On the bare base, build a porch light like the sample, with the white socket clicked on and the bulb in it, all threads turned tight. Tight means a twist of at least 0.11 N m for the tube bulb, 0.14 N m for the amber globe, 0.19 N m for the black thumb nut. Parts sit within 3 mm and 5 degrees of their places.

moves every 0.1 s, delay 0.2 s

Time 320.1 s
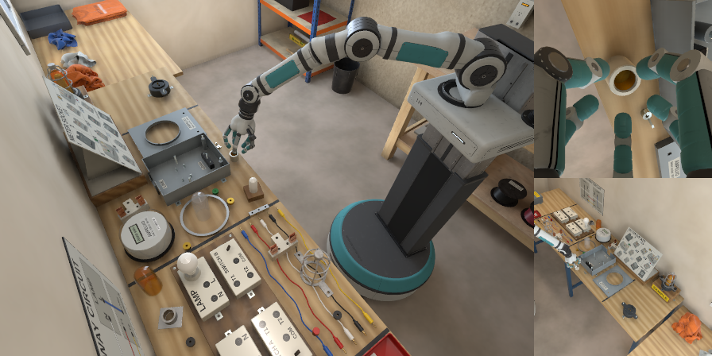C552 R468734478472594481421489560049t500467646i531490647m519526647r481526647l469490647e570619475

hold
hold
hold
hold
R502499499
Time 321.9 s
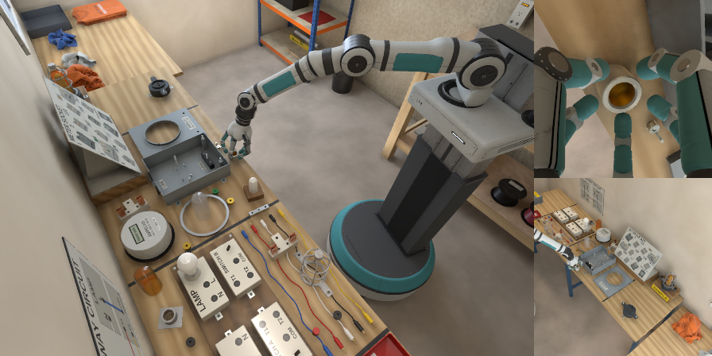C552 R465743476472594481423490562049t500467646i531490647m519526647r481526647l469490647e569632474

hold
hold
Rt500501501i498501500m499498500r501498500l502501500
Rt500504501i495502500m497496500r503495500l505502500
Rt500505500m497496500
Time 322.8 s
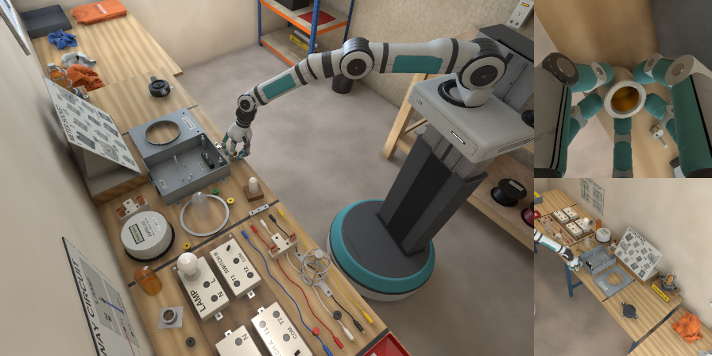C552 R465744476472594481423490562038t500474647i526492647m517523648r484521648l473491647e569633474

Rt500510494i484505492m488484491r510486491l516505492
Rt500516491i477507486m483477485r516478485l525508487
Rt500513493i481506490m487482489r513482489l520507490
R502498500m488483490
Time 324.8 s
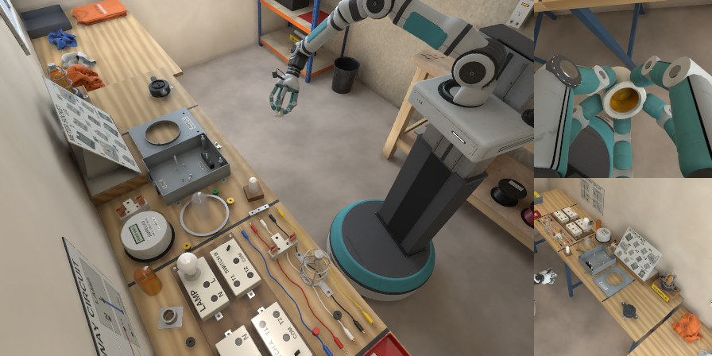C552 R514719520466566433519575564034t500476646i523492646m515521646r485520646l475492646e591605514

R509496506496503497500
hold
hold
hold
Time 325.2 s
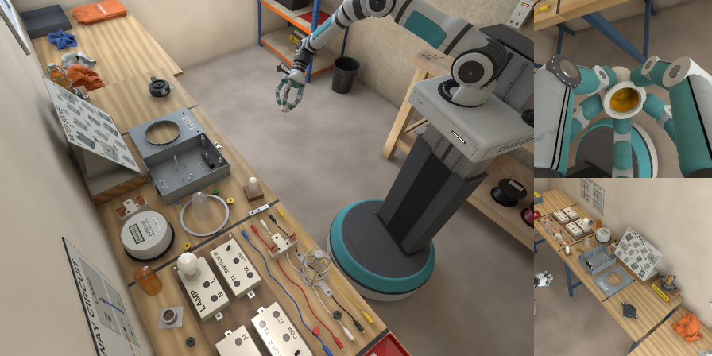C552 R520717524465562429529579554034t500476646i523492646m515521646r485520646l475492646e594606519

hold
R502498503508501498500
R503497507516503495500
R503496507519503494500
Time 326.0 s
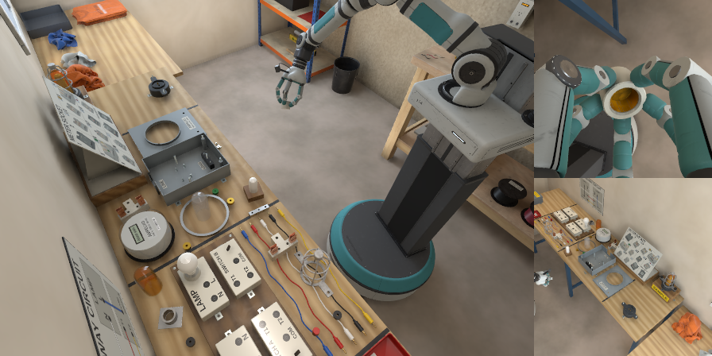C552 R520717529469582452538557573034t500476646i523493646m515521646r485520646l475492646e595595513

R503499506519504495500
R503499507519504494500i477509486r518477483
R503499507520504495500
R503499507520503495500
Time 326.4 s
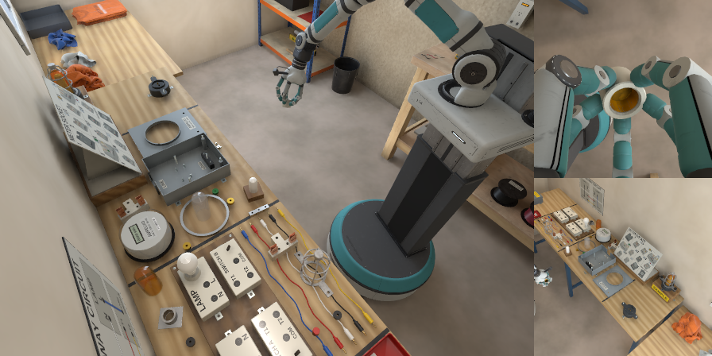C552 R521718533475595482547528584034t500476646i523493646m515521646r485520646l475492646e594584504

R503499507519503495500
R502500506518504496500
R502500505516503497500
R502500504513502498500
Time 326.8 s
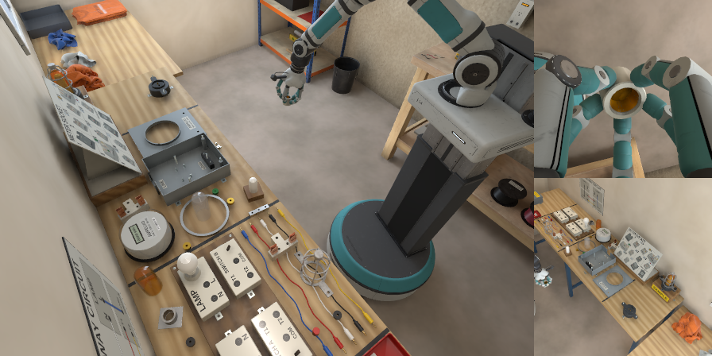C552 R522718537481598507552504585034t500476646i523493646m515521646r485520646l475492646e593581499

hold
hold
hold
hold
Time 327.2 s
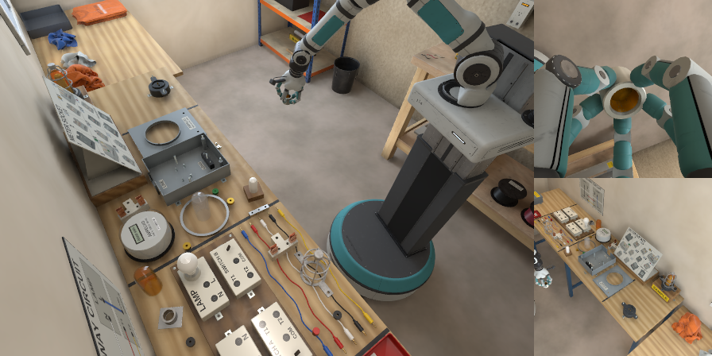C552 R522718539483596522554490584034t500476646i523493646m515521646r485520646l475492646e591580495

B501499500
B504497500
B508493500
R500499500 B513489500
B518485500
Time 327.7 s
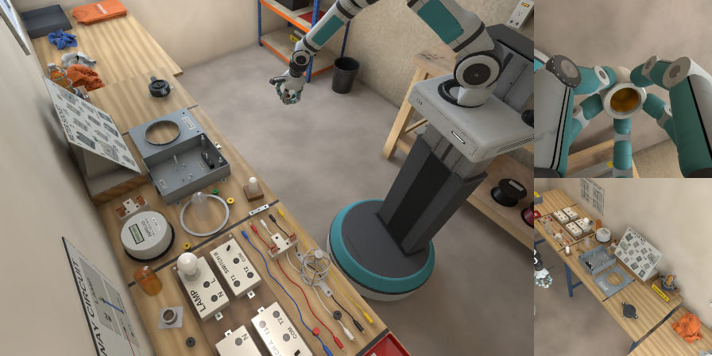C552 R522718539483596522554490584034t500476646i523493646m515521646r485520646l475492646e590580495

B523481500
B527477499
B531474499
B535472500
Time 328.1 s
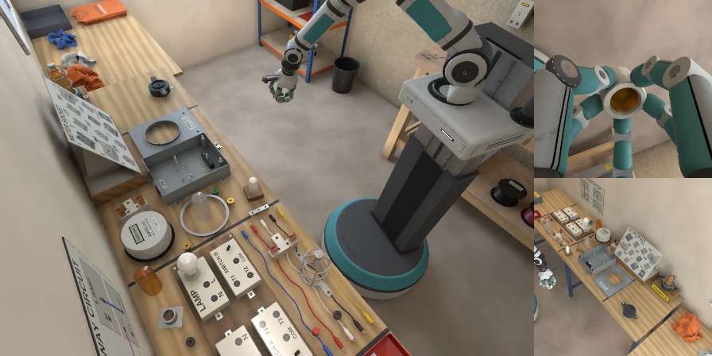C552 R511718543483596522554490584034t500476646i523493646m515521646r485520646l475492646e578580499

B538469500
Ri477510487r519477483 B541465500
B545463499
B548461499
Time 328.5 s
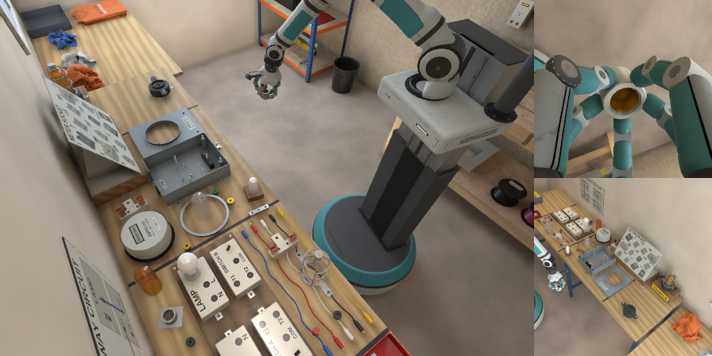C552 R495718548484596522554490584034t500476646i523493646m515521646r485520646l475492646e563580504

B549459499
B551457500
B553456500
B554456500
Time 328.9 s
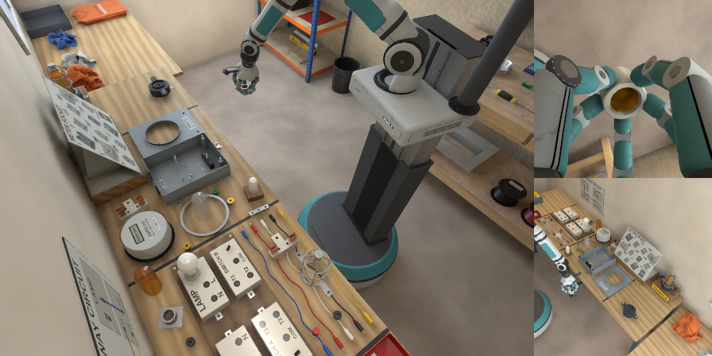C552 R466718558484596522554490583034t500476646i523493646m515521646r485520646l475492646e532580515

B554455499
B554455499
B554455500
B554456500
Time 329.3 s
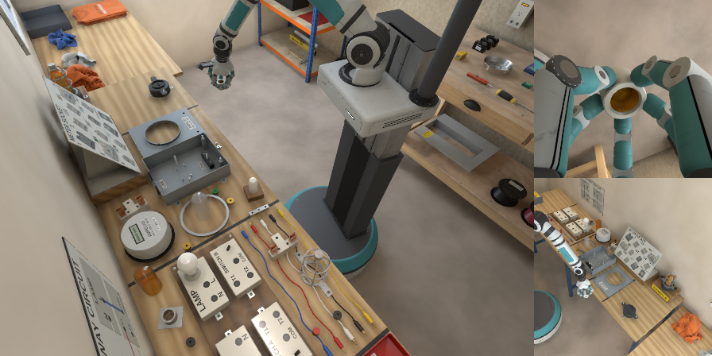C552 R438718568484596522554490583034t500476646i523493646m515521646r485520646l475492646e503580525

B553456499
B551457499
B549459500
B547461500
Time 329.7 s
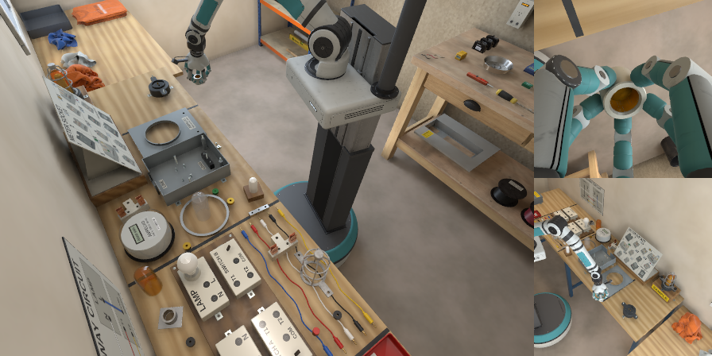C552 R409719578484596522554490583034t500476646i523493646m515521646r485520646l475492646e475580535

B544463499
B541466499
B538469500
B534472500
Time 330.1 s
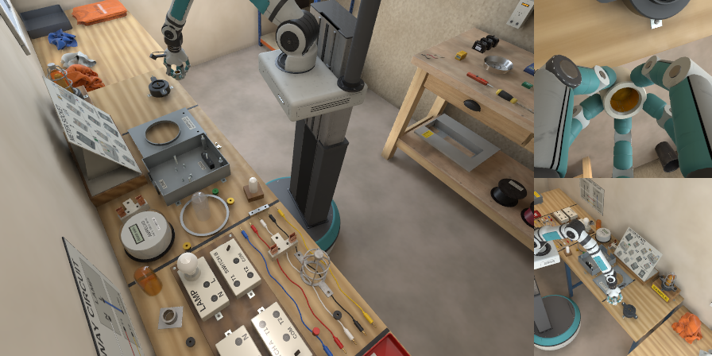C552 R385718587484596522555490583034t500476646i523493646m515521646r485520646l475492646e451580543

B530475500
B526478500
B522481500
B518485500
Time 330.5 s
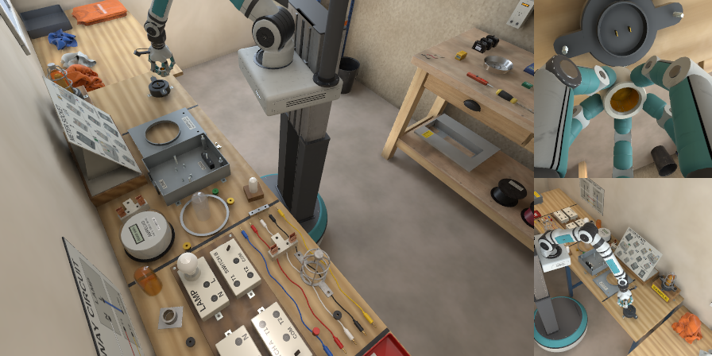C552 R368719593484596522555490583034t500476646i523493646m515521646r485520646l475492646e435580549

B513489500
B508494500
B503497500
Rt499518490i477511486r518476482l526507485
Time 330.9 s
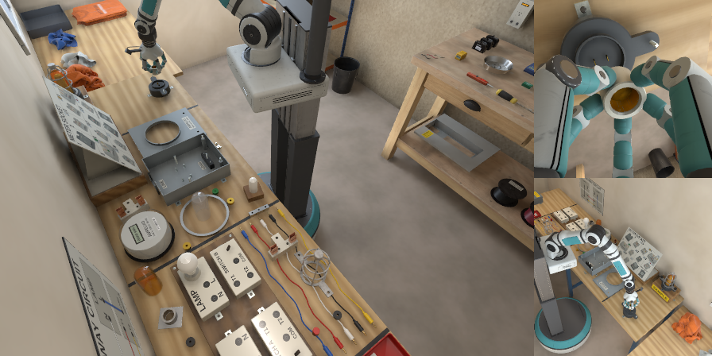C552 R359719596484596522555490583034t500476646i523493646m515521646r485520646l475492646e428580551

hold
hold
hold
hold
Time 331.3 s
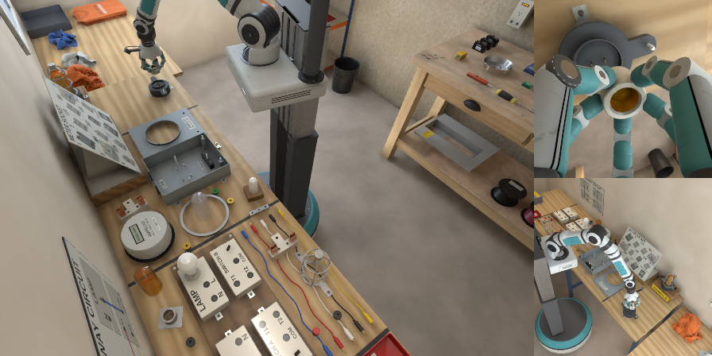C552 R359718596484596522555490583034t500476646i523493646m515521646r485520646l476492646e427580551

hold
hold
R504498496
R506498492
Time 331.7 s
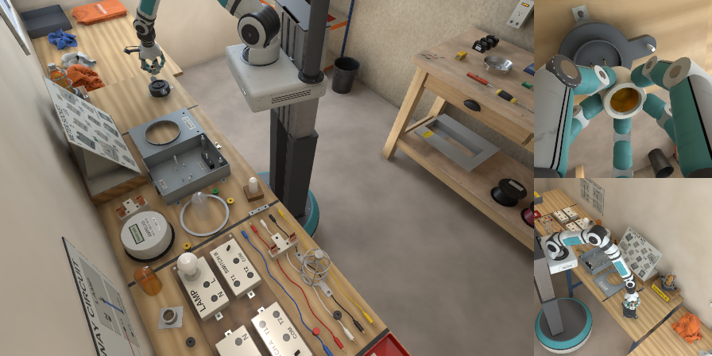C552 R359719596484596522555490583034t500476646i523493646m515521646r485520646l476492646e427580552

R507498491501499500500
R506499492
R504499495t499518491r519477482l526509485
hold
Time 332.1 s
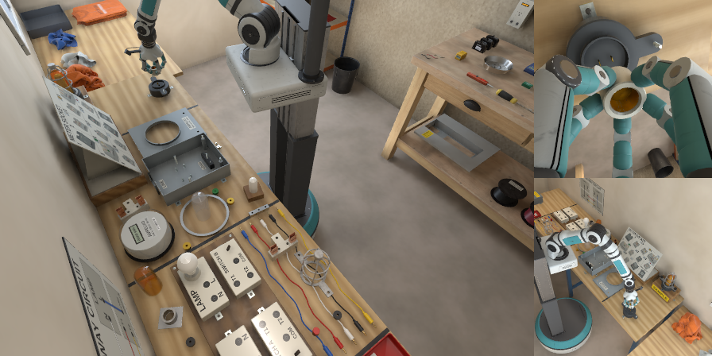C552 R360718594484596523554489584034t500476646i523493646m515521646r485520646l476492646e428579550

hold
R500506501
R498514502
R497522501
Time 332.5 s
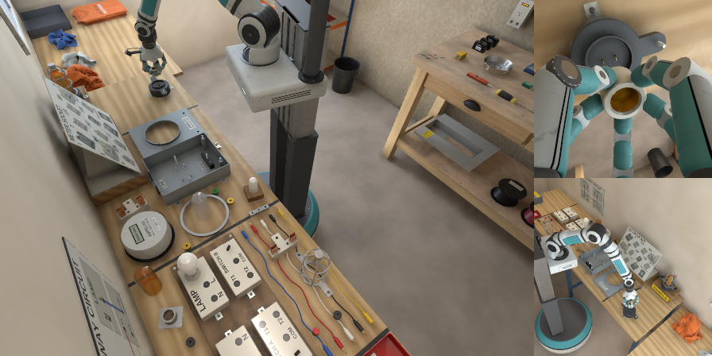C552 R361719593484596523554489584034t500476646i524493646m515521646r485520646l476492646e427579550

R498524500500501501500t499518490
R500520499
R501514499
R501508499
